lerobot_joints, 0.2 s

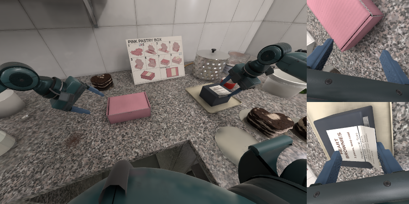R joints 131 92 -120 102 88 -79 -83, 432 -500 108, 37 2 -93, -93 -6 -37, 62. L joints 109 55 -106 112 102 -50 81, 487 140 116, 30 -49 -82, -37 73 -57, 85. Torso joints 356. Base. Head -15 42. Camera 110 -22 411, 72 -19 -67, -26 -97 0
{"right_j1.pos": 130.7, "right_j2.pos": 92.1, "right_j3.pos": -120.5, "right_j4.pos": 102.3, "right_j5.pos": 88.2, "right_j6.pos": -78.6, "right_j7.pos": -82.9, "right_grip.pos": 56, "left_j1.pos": 108.6, "left_j2.pos": 55.4, "left_j3.pos": -106.4, "left_j4.pos": 111.6, "left_j5.pos": 102.4, "left_j6.pos": -50.5, "left_j7.pos": 81.0, "left_grip.pos": 77, "t1.pos": 356.4, "forward.pos": 0.0, "left.pos": 0.0, "turn_left.pos": 0.0, "pan.pos": -15.1, "tilt.pos": 42.0}

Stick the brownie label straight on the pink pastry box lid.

{"right_j1.pos": 130.8, "right_j2.pos": 92.7, "right_j3.pos": -120.0, "right_j4.pos": 102.8, "right_j5.pos": 88.0, "right_j6.pos": -79.2, "right_j7.pos": -82.9, "right_grip.pos": 20, "left_j1.pos": 108.6, "left_j2.pos": 55.4, "left_j3.pos": -106.4, "left_j4.pos": 111.6, "left_j5.pos": 102.4, "left_j6.pos": -50.5, "left_j7.pos": 81.0, "left_grip.pos": 77, "t1.pos": 356.4, "forward.pos": 0.0, "left.pos": -0.1, "turn_left.pos": 0.0, "pan.pos": -15.2, "tilt.pos": 42.0}
